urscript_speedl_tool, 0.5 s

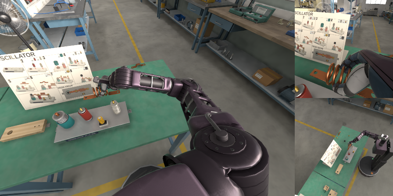R -222 391 348, -59 79 -17, -29 0 96, 35, tips 14 15 104, 20 63 105, 4 62 106, -8 36 47, -18 35 43. Base. Head -32 52. Camera 1402, 0 79 62, 100 0 0

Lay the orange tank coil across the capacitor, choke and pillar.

speedl(in_tool([0.001, -0.002, -0.001, 0.00, 0.00, 0.00]), a=5)
rq_move(191)
set_thumb([-0.002, -0.001, 0.000])
set_index([0.000, 0.000, 0.000])
set_middle([0.000, 0.000, 0.000])
set_ring([0.000, 0.000, 0.000])
set_little([0.000, 0.000, 0.000])
set_base([-0.077, 0.080, -0.009])
set_head([0.00, 0.00])
